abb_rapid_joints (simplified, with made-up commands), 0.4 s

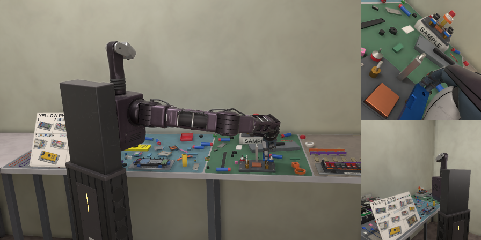R joints 79 76 -92 72 118 -48 -45, 499 -444 65, -1 1 -100, 87 48 0, 67, tips 13 0 105, 20 80 106, 5 80 105, -8 35 47, -19 35 42. Torso joints 612. Base. Camera -914 -1178 669, 73 64 -26, 65 -76 -5
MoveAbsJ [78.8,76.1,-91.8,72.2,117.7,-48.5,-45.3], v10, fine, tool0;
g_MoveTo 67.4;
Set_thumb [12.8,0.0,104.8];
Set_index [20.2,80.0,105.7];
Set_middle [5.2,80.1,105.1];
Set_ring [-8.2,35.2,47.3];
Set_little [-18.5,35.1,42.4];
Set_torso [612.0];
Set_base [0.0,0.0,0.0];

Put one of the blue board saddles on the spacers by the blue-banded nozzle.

MoveAbsJ [78.1,76.0,-91.8,72.1,118.0,-47.9,-45.8], v10, fine, tool0;
g_MoveTo 52.8;
Set_thumb [13.8,22.2,104.7];
Set_index [19.6,68.9,106.7];
Set_middle [5.0,68.0,104.3];
Set_ring [-8.2,35.3,47.3];
Set_little [-18.3,35.2,42.3];
